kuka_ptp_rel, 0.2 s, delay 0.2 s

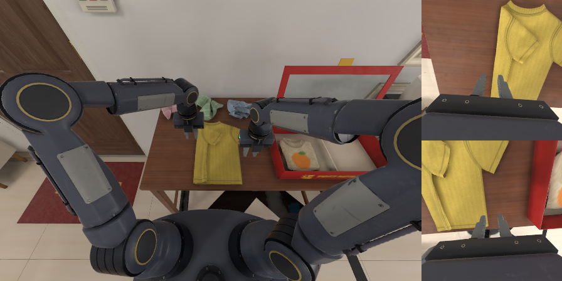R joints -40 17 -27 117 -15 54 23, 368 -155 112, -1 0 -100, -1 -100 0, 26. L joints -3 35 27 97 -36 66 45, 454 81 113, 0 0 -100, -1 -100 0, 26. Torso joints 425. Base. Head 0 54. Camera 45 0 648, 58 0 -81, 0 -100 0

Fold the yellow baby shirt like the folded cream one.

R: PTP_REL {A1 3.29, A2 5.14, A3 -0.24, A4 -7.98, A5 2.88, A6 1.97, A7 -4.63}
L: PTP_REL {A1 -1.93, A2 -3.13, A3 0.96, A4 6.08, A5 1.15, A6 -2.09, A7 4.09}
